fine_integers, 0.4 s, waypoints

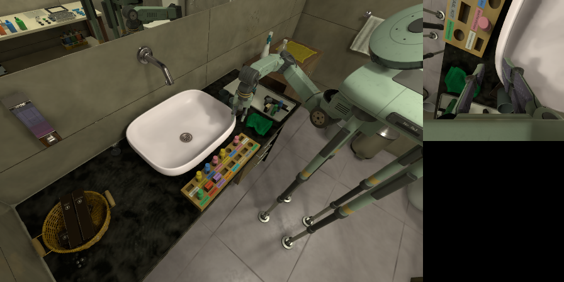R 508 316 156, 0 1 -100, 79 61 1, 36. Base. Camera 38 905 864, 46 -42 -78, -60 -80 7
50849,31596,15562,13867,28183,116,3649,0,0,0

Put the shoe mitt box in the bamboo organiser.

58713,18461,15700,11337,29298,-50,3649,0,16,0
